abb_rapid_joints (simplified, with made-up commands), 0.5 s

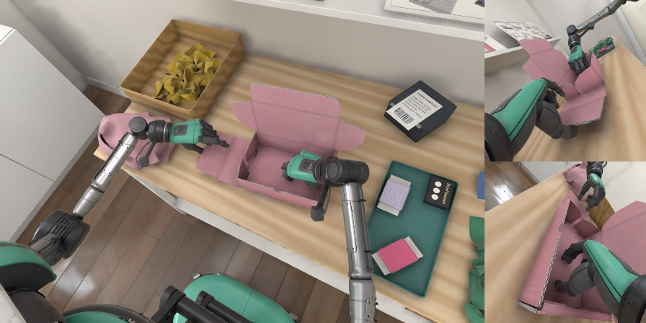R joints 45 23 -35 78 68 -74 -65, 556 -82 20, 14 2 -99, 6 100 3, 45, tips 15 17 124, 23 77 125, 6 77 125, -10 40 66, -21 39 60. L joints 24 32 -9 81 101 -67 -78, 539 182 49, 22 -53 -82, -31 76 -57, 47, tips 14 -4 123, 15 -89 125, 6 -43 74, -10 -40 66, -21 -39 60. Torso joints 231. Base. Camera 273 -211 776, 31 36 -88, 46 -87 -19
T_ROB_R: MoveAbsJ [45.3,23.2,-35.3,78.3,68.1,-73.8,-64.7], v10, fine, tool0;
T_ROB_R: g_MoveTo 45.2;
T_ROB_R: Set_thumb [14.6,16.9,124.2];
T_ROB_R: Set_index [23.5,77.1,125.2];
T_ROB_R: Set_middle [6.2,77.1,125.0];
T_ROB_R: Set_ring [-10.2,40.4,65.9];
T_ROB_R: Set_little [-21.2,38.8,59.7];
T_ROB_L: MoveAbsJ [24.2,31.6,-9.4,80.7,101.5,-67.0,-78.1], v10, fine, tool0;
T_ROB_L: g_MoveTo 47.3;
T_ROB_L: Set_thumb [13.7,-3.8,123.2];
T_ROB_L: Set_index [14.5,-89.0,124.5];
T_ROB_L: Set_middle [6.5,-43.2,74.1];
T_ROB_L: Set_ring [-10.2,-40.2,66.1];
T_ROB_L: Set_little [-21.0,-39.2,59.8];
Set_torso [231.1];
Set_base [0.0,0.0,0.0];

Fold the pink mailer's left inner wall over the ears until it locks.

T_ROB_R: MoveAbsJ [44.9,22.6,-35.6,76.3,68.0,-72.6,-66.4], v20, fine, tool0;
T_ROB_R: g_MoveTo 45.5;
T_ROB_R: Set_thumb [14.7,16.6,124.2];
T_ROB_R: Set_index [23.5,76.1,125.2];
T_ROB_R: Set_middle [6.2,77.2,124.9];
T_ROB_R: Set_ring [-10.3,40.5,65.9];
T_ROB_R: Set_little [-20.9,38.7,59.8];
T_ROB_L: MoveAbsJ [24.6,31.5,-9.6,80.2,101.4,-67.0,-78.1], v10, fine, tool0;
T_ROB_L: g_MoveTo 46.3;
T_ROB_L: Set_thumb [13.7,-4.8,123.2];
T_ROB_L: Set_index [14.6,-88.9,124.6];
T_ROB_L: Set_middle [6.5,-43.2,74.2];
T_ROB_L: Set_ring [-10.3,-40.1,66.1];
T_ROB_L: Set_little [-21.4,-39.3,59.0];
